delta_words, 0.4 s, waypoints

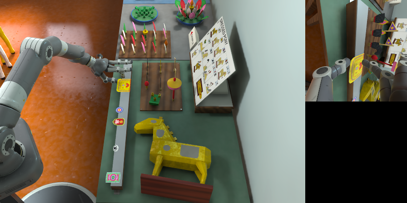R -207 1210 1159, 75 67 -1, 67 -75 -1, 33, tips 0 -29 176, 30 123 158, 0 27 178, -30 124 158. Base. Camera 1266, -1 78 63, 100 1 0

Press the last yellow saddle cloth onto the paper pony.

R right 0 close 13t500507500i500502498m500492501r500501499
